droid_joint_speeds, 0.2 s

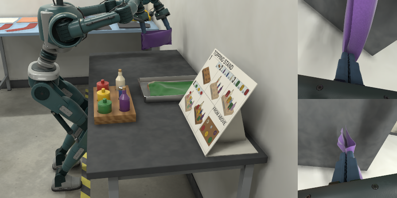R joints 105 10 -89 78 -87 87 48, 523 26 984, 24 9 -97, -34 94 1, 2. L joints 97 10 -79 39 85 -75 -134, 705 96 982, 40 -21 -89, -22 92 -32, 2. Torso joints 289. Base. Camera 40 -1977 1448, 23 88 -41, 97 -25 1

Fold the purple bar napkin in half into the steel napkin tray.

[0.00, 0.01, 0.00, 0.01, 0.00, 0.00, 0.00, 0.98, 0.00, -0.01, 0.00, 0.00, 0.00, 0.00, 0.00, 0.97, 0.000, 0.000, -0.039, -0.05]
